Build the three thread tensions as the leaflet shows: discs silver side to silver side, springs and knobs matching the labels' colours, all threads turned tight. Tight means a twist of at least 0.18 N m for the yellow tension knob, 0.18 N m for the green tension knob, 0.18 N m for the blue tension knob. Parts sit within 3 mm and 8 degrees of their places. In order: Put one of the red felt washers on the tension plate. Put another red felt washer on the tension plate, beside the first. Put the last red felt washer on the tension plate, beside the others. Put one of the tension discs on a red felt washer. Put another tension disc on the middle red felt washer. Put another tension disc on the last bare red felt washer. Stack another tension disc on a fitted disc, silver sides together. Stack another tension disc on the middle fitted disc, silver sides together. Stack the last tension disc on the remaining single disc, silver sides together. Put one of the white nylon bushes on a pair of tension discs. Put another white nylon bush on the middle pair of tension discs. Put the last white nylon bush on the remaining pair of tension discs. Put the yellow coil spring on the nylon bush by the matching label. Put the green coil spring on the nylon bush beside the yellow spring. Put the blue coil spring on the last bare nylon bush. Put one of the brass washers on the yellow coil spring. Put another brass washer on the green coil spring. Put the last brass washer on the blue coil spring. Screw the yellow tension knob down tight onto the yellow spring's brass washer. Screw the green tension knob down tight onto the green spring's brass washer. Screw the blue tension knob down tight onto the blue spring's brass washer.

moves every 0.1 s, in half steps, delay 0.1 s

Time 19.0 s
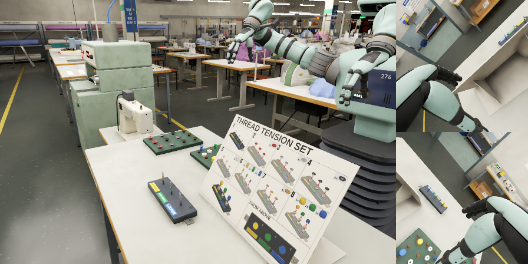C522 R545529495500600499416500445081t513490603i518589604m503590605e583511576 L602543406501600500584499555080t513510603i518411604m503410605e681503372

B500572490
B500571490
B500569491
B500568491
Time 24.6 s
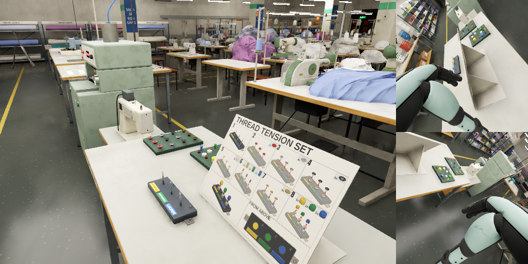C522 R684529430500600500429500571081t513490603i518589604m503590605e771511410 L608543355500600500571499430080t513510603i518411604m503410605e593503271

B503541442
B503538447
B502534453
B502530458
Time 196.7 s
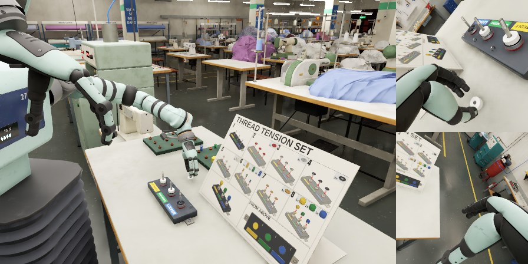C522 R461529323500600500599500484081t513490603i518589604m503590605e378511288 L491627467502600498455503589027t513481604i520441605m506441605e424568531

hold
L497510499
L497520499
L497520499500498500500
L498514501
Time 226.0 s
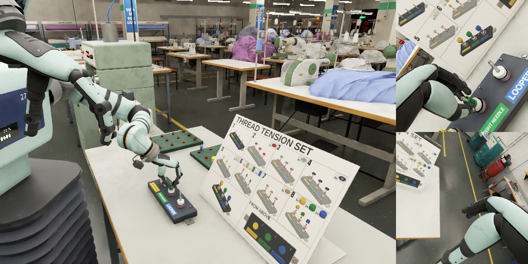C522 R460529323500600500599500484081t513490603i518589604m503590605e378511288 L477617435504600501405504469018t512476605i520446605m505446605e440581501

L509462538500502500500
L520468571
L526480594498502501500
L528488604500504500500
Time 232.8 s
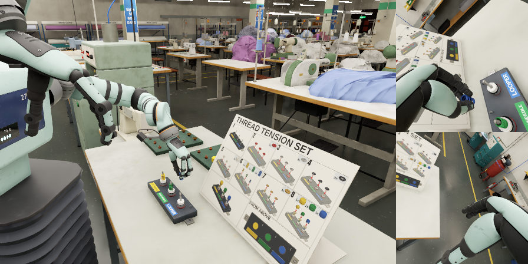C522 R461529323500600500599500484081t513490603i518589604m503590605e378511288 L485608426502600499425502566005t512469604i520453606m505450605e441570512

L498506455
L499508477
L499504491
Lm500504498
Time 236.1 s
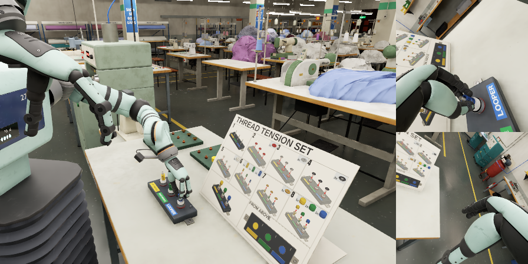C522 R461529323500600500599500484081t513490603i518589604m503590605e378511288 L485620419503600498426503567007t512471604i521453606m505450605e440578506

L499494503t500502500i500498500m500498500
L499488503t500503500i500497500m500497500
L497476502t500506500i500493500m500494500
L498466508t500510500i500488500m500490500
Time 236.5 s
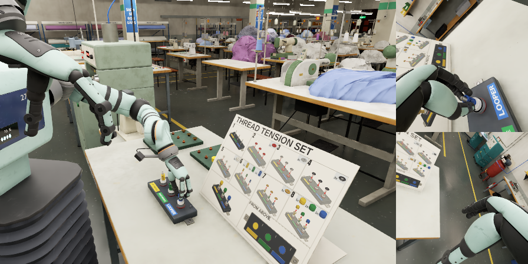C522 R461529323500600500599500484081t513490603i518589604m503590605e378511288 L485618419503600498426504567012t512474604i521450606m505448605e441576506

L502464538500496500500t500508500m500492500
L503468571501490502500m500496500
L506480593501478502500i499498499
L507488602500468500500
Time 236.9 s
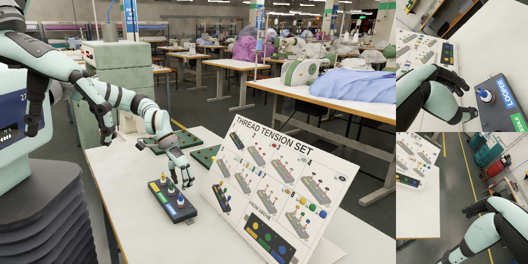C522 R461529323500600500599500484081t513490603i518589604m503590605e378511288 L485611430503600498422503563030t512482604i521439606m505439605e437571516

L506494605500464500500
L506498605500462500500
L508498604500462500500
L508498604500462500500
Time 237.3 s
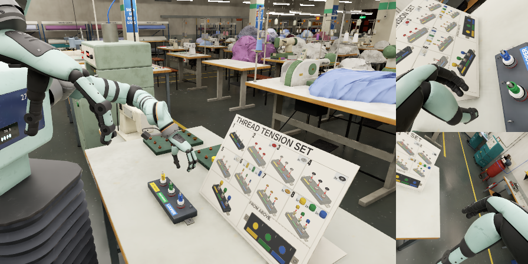C522 R460529323500600500599500484081t513490603i518589604m503590605e378511288 L487611453503600499408504539031t512482604i520439605m505439605e427565530

L506498605501462502500
L506498605501460502500
L508498604502460499500e465462531
L508498604502462499500
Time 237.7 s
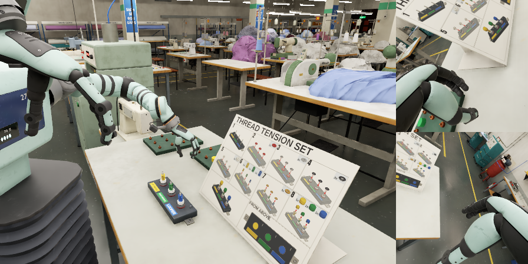C522 R460529323500600500599500484081t513490603i518589604m503590605e378511288 L489611476503600499401503510031t512482604i520439605m505439605e418557539

L506498605501462502500
L505498603501462502500
L507496602502462499500
L507496602502462499500
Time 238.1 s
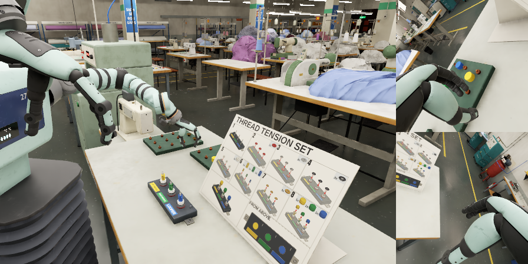C522 R460529323500600500599500484081t513490603i518589604m503590605e378511288 L491611499503600500402502482031t512482604i520439605m505439605e411549543

L508498604500462500500
L507498602500462500500
L507498602502462499500
L505502603503462501500
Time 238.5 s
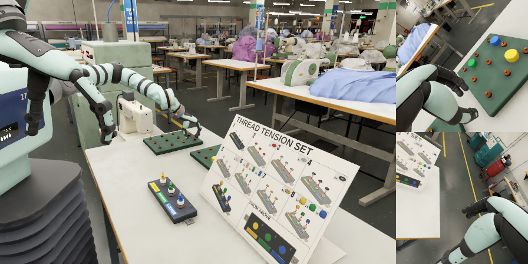C522 R461529323500600500599500484081t513490603i518589604m503590605e378511288 L493611522502600500411502454031t512482604i520439605m505439605e407545545

L507506602503462501500
L506514598500464500500
L505526581500478500500
L503536561502490499500
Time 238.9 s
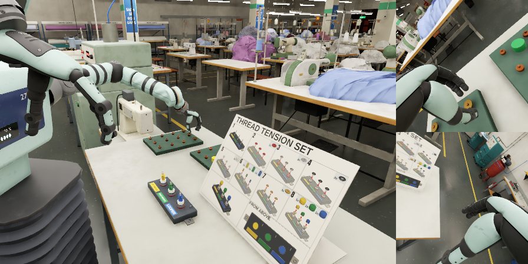C522 R461529323500600500599500484081t513490603i518589604m503590605e378511288 L495614544502600501427502432031t512482604i520439605m505439605e407547545

L501536533
L500530510
L499516498
hold
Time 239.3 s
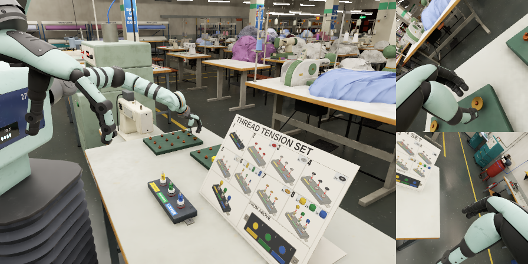C522 R461529323500600500599500484081t513490603i518589604m503590605e378511288 L495622551502600501428502430031t512482604i520439605m505439605e408551544

hold
hold
L497498499
hold
L499504498
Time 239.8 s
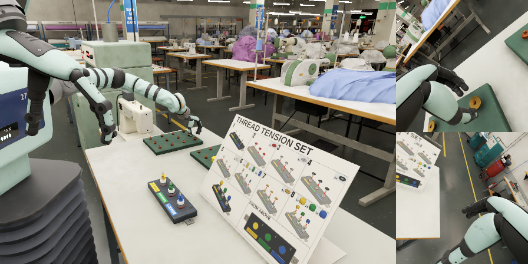C522 R461529323500600500599500484081t513490603i518589604m503590605e378511288 L495622551502600502428503430031t512482604i520439605m505439605e408552544

L499514498
L500520500
L500516500
L499508498
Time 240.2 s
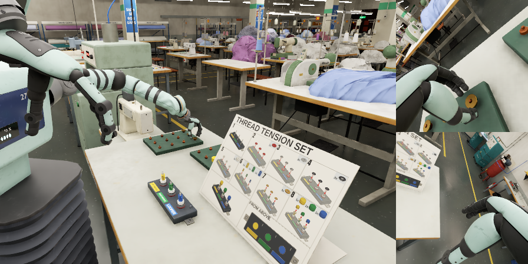C522 R461529323500600500599500484081t513490603i518589604m503590605e378511288 L495626551502600502428503430031t512482604i520439605m505439605e409555544

L497502499
hold
hold
hold
hold
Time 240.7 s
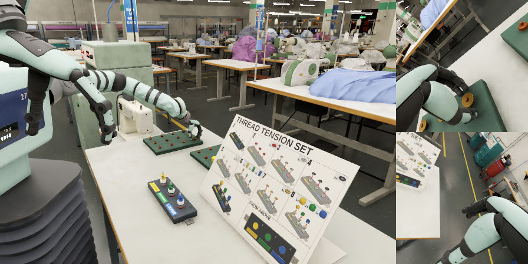C522 R461529323500600500599500484081t513490603i518589604m503590605e378511288 L495627551502600502428503430031t512482604i520439605m505439605e409555543

hold
L498494497
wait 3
Lt501495500i500504500m500504500
hold
Lt500495500m500504500
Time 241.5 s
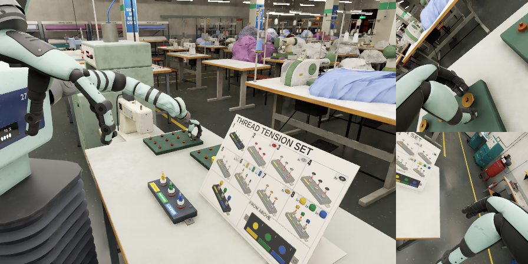C522 R461529323500600500599500484081t513490603i518589604m503590605e378511288 L495627550502600502428503430027t512480604i520441605m505441605e409555543

Lt500496500i500504500m500504500
Lt500496500m500504500
Lt500496500i500503500m500504500
Lt500501500i500504500m500499500
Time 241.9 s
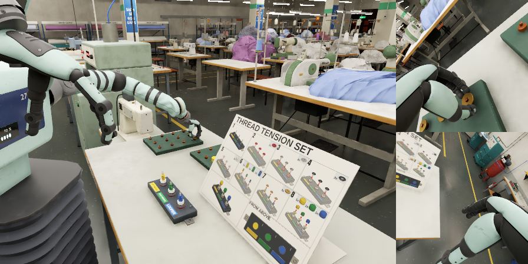C522 R461529323500600500599500484081t513490603i518589604m503590605e378511288 L495627550502600502428503430019t513476605i520445605m505445605e409555543

hold
Lt500496499i500499500m500502499
Lt501491498i500500499m500504499
L497492499t500494499
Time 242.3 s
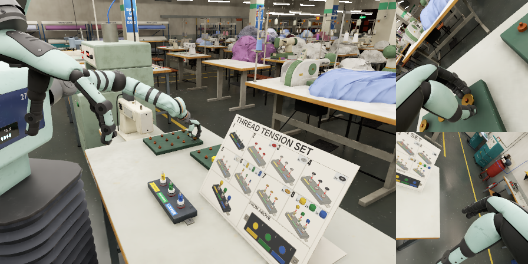C522 R461529323500600500599500484081t513490603i518589604m503590605e378511288 L495627550502600502428503430018t513476605i520446605m505445605e409555543

L497484499
L499472498i499502500
L497460495
L490448475500504500500t500495499
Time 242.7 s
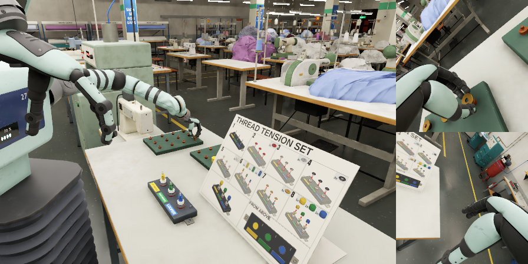C522 R461529323500600500599500484081t513490603i518589604m503590605e378511288 L495623550502600502428503430017t513476605i520446605m505445605e408552544

L484438445500508500500
L480446417501512502500
L475466400501516502500t500494499m500504499
L475482393498520501500t500493498i500503499e508492497
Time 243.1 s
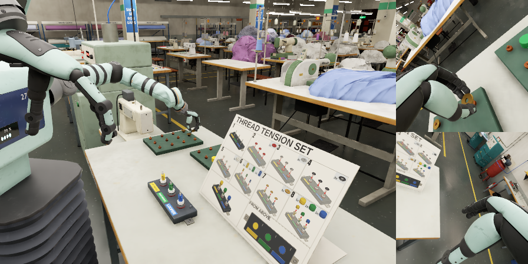C522 R460529323500600500599500484081t513490603i518589604m503590605e378511288 L492612537502600503424504436017t513475605i519446605m505445605e406544545

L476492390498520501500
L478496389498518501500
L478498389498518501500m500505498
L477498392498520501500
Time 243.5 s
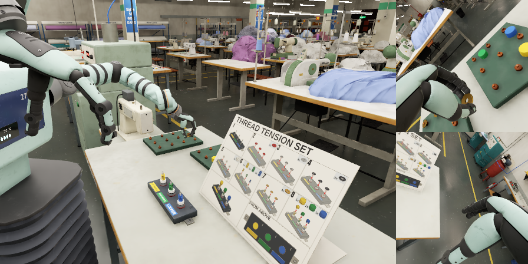C522 R461529323500600500599500484081t513490603i518589604m503590605e378511288 L487611513502600502415503447017t513475604i520447605m506445605e410548544

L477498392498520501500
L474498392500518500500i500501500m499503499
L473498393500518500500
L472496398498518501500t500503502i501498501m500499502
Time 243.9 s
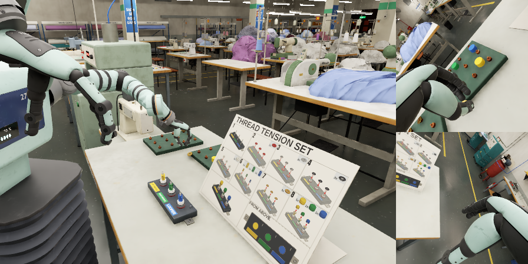C522 R461529323500600500599500484081t513490603i518589604m503590605e378511288 L482611489503600502409503460007t513469603i520449604m505449604e417558538

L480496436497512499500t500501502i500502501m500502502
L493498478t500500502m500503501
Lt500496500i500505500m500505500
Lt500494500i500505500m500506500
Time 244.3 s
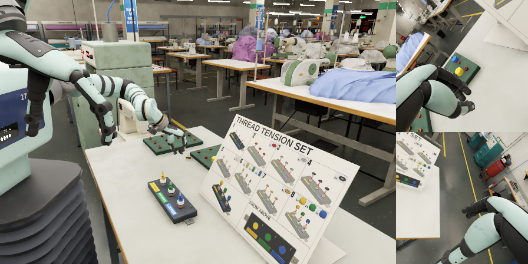C522 R461529323500600500599500484081t513490603i518589604m503590605e378511288 L480611477503600501406503466007t513470605i520450605m505451606e420562536

L498496501500500500500t500499500i500501500m500499500
L501492504t500509500i500493500m500491500
L501488512t500516500i500486500m500485500
L502488521500508500500m500487500
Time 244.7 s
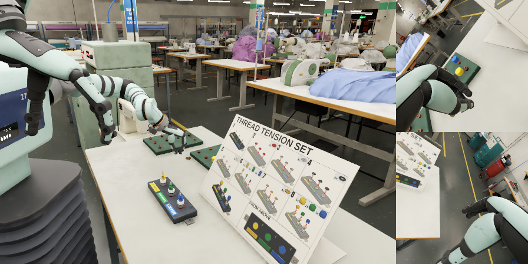C522 R461529323500600500599500484081t513490603i518589604m503590605e378511288 L480610478503600501406503466010t513472605i520449605m505448606e420561536

L505490528500518500500
L508492533500526500500i500497500
L507494534500532500500
L507496534500536500500
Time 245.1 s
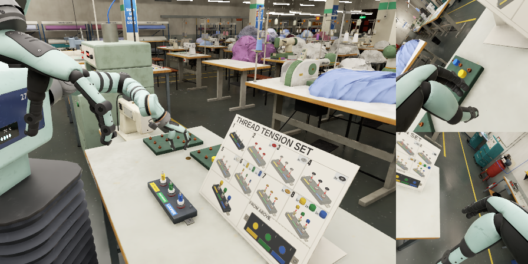C522 R460529323500600500599500484081t513490603i518589604m503590605e378511288 L481609484502600501402503481031t513482605i520439606m505438606e414553542

L507496532499536498500
L507496532499534498500
L505496533500536500500
L505496533500536500500
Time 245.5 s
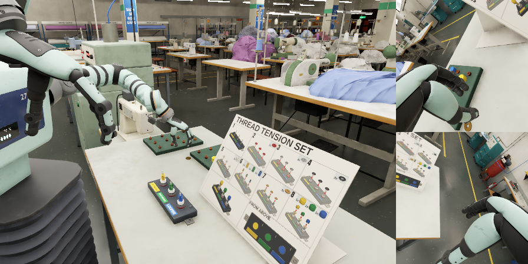C522 R461529323500600500599500484081t513490603i518589604m503590605e378511288 L483609492503600500400503508032t513483605i520438606m505438606e407544545

L507498532500534500500
L507500532500534500500
L507502532500536500500
L507504532499536498500
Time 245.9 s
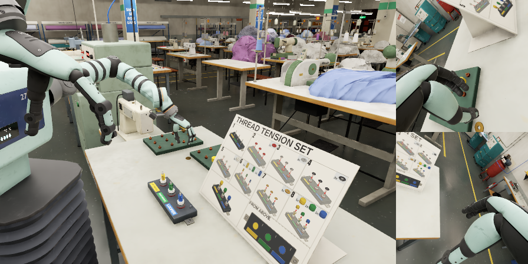C522 R461529323500600500599500484081t513490603i518589604m503590605e378511288 L485609499502600499406502535032t513483605i520438606m505438606e405538546

L507506532499536498500
L506510530500536500500
L506514527500536500500
L504518524502536499500
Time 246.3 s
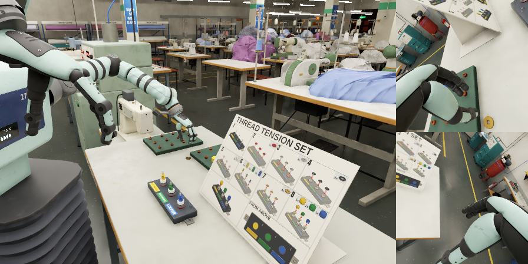C522 R461529323500600500599500484081t513490603i518589604m503590605e378511288 L487611505502600498419503558032t513483605i520438606m505438606e406541546

L504522519502536499500
L502526513500536500500
L500528510500534500500
L499526506500524500500
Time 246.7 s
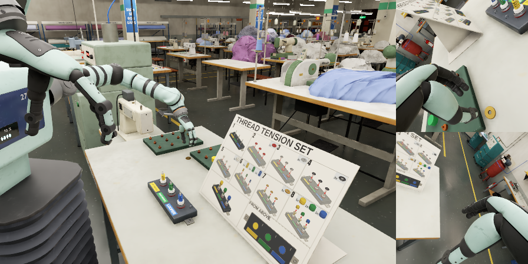C522 R461529323500600500599500484081t513490603i518589604m503590605e378511288 L488617509502600497438503578032t513483605i520438606m505438606e408552544

L498522501
L497516499502502499500
L497510499
hold
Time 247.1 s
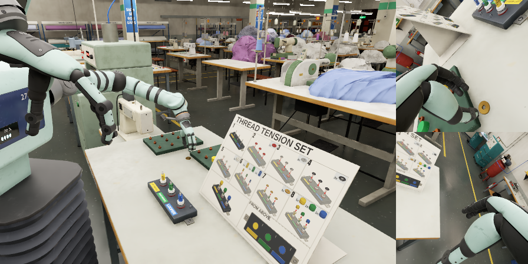C522 R461529323500600500599500484081t513490603i518589604m503590605e378511288 L488622510502600497444503583032t513483605i520438606m505438606e409556543

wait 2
Lt500501500i500499500
Lt500505501i499494501m500507496
Lt500515501i497484501m499519485
Lt500522499i495478499m500524468
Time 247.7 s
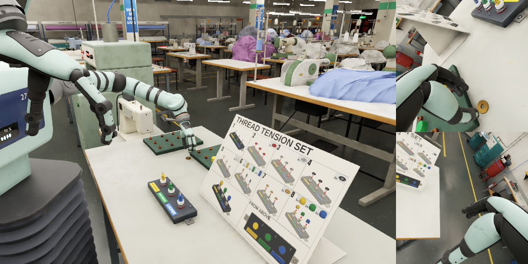C522 R461529323500600500599500484081t513490603i518589604m503590605e378511288 L488623510502600497444503583034t513485605i519435606m505442603e409556543

Lt500522497i495480497m500516468
Li495488497m501506475
Lm501502489
Lt500503500m500501494
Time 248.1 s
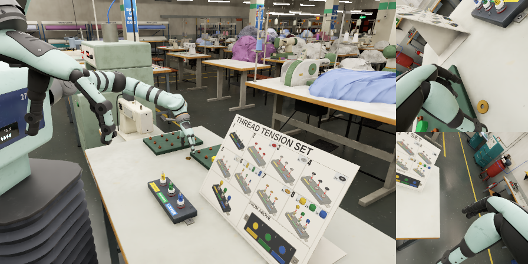C522 R461529323500600500599500484081t513490603i518589604m503590605e378511288 L488623510502600497444503583058t513508603i513412604m505463567e409556543

Li500499500m500500497
Lt500496501i500507501
Lt500490498i500514495
Lt500485493i500515490
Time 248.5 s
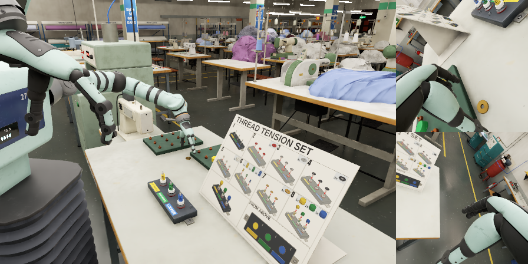C522 R461529323500600500599500484081t513490603i518589604m503590605e378511288 L488623510502600497444503583056t513508604i513416605m505463563e409556543

Lt500486488i500512487
Lt500489489i501510492
Lt501489493i501509497
Lt500499500i500499500
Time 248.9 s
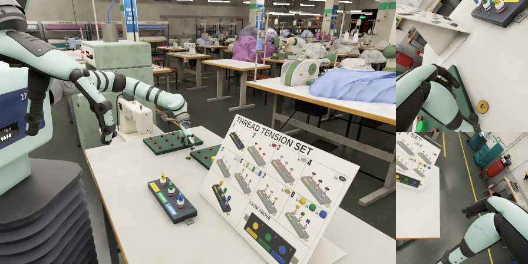C522 R461529323500600500599500484081t513490603i518589604m503590605e378511288 L488623510502600497444503583029t513490593i513433592m505463563e409556543

Lt500496498i501505498m500500497
Lt500497499i500501499m500500499
Lt500497498i500504499
Lt500497499i500504500m500500498
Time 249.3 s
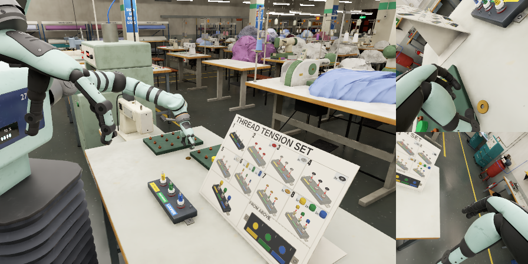C522 R461529323500600500599500484081t513490603i518589604m503590605e378511288 L488623510502600497444503583022t513485591i514437591m505463561e409556543

hold
Lt500501500i500500501m500500501
Lt501500500
Li500498500
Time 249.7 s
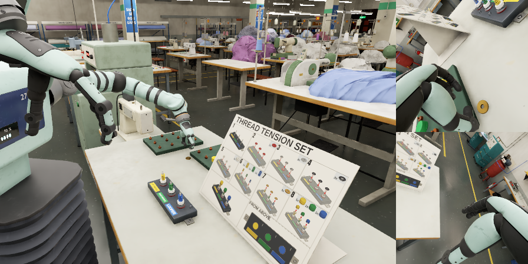C522 R461529323500600500599500484081t513490603i518589604m503590605e378511288 L488623510502600497444503583020t513484590i514440592m505463561e409556543

Lt500499500m500500501
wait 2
L497518499
L497538499500502500500
L498544501
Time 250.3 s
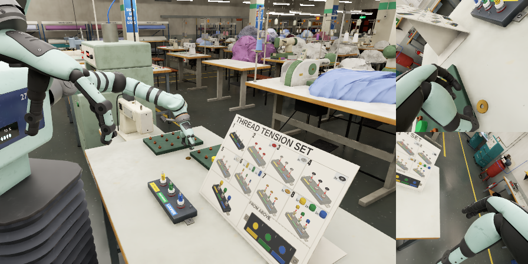C522 R460529323500600500599500484081t513490603i518589604m503590605e378511288 L488626510502600497444503583020t514483590i514438591m505463562e409559542

L500542500
L499532498
L497522499e505510494
L497510499
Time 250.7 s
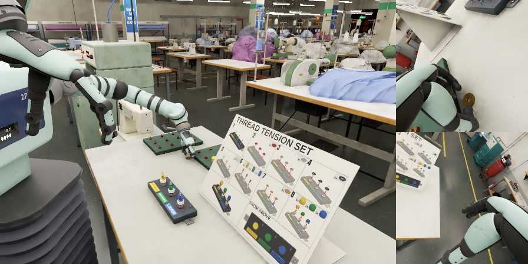C522 R461529323500600500599500484081t513490603i518589604m503590605e378511288 L488635510502600497445503583020t514483590i514438591m505463562e410564541

hold
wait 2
L500498500
hold
L497498499
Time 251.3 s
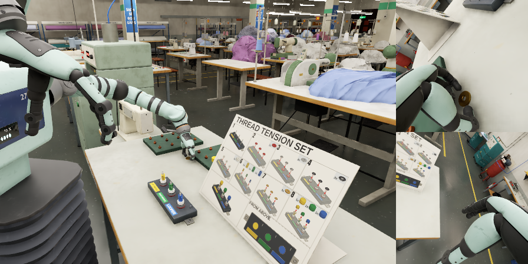C522 R461529323500600500599500484081t513490603i518589604m503590605e378511288 L488636510502600497445503583019t513483590i514438591m505463562e410564540

hold
hold
L499498498501500502500
Lt501500501
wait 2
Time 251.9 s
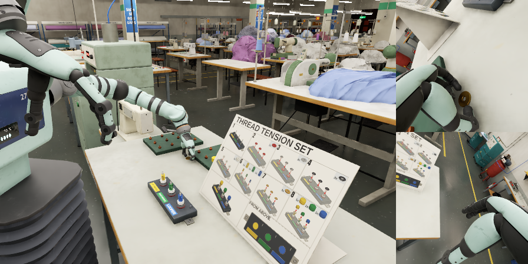C522 R461529323500600500599500484081t513490603i518589604m503590605e378511288 L488636510501600498445502583019t513483590i514438591m505463562e411564540

L497498499503500501500
hold
hold
L498500501501500502500
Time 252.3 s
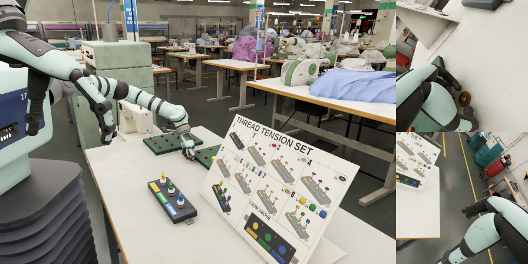C522 R461529323500600500599500484081t513490603i518589604m503590605e378511288 L488636510501600499445501583019t514483591i514438591m505463562e411564540

L498500501504500502500
hold
hold
hold
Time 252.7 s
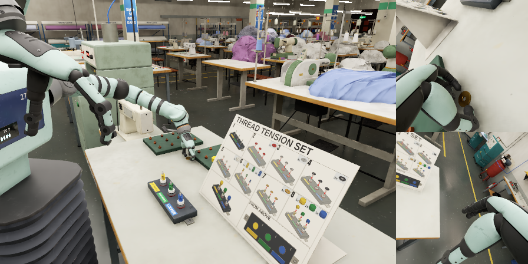C522 R460529323500600500599500484081t513490603i518589604m503590605e378511288 L488636510500600501445499583019t514483591i514438591m505463562e412563540

Lt500495500i500504501
hold
Li500504501
Li500504501
Lt500499500i500505501
